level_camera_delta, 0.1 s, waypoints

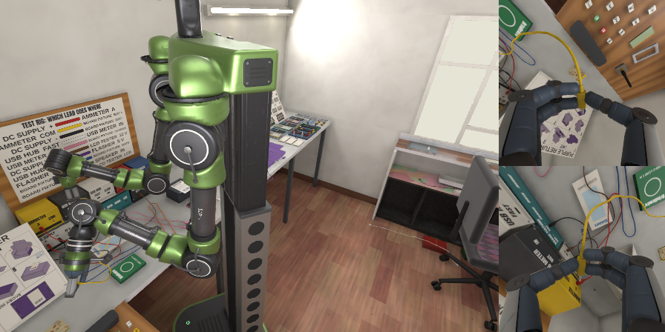R -717 709 904, 0 100 0, 53 0 -85, 5, tips 0 -12 127, 12 10 130, -12 9 130. L -495 710 504, -29 96 -3, 20 3 -98, 6, tips 0 12 128, 12 -12 130, -12 -11 130. Base. Camera 1757, 1 50 86, 100 -2 0

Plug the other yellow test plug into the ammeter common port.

R500530500499521501495t500504498i500496498m500494497 L500520540500499499494t500496498i500504498m500503498 B501500500
